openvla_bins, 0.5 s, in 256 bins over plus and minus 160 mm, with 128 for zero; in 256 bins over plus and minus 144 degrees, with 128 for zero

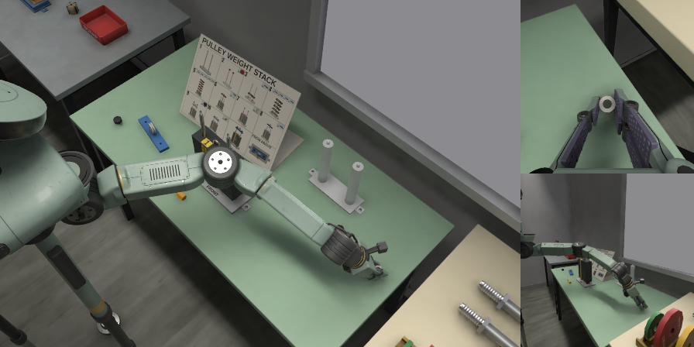R 332 274 1490, 55 36 75, 23 80 -56, 22. Base. Camera 1418, -1 -57 -82

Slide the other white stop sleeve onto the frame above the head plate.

105 63 88 127 125 132 0 128 128 128
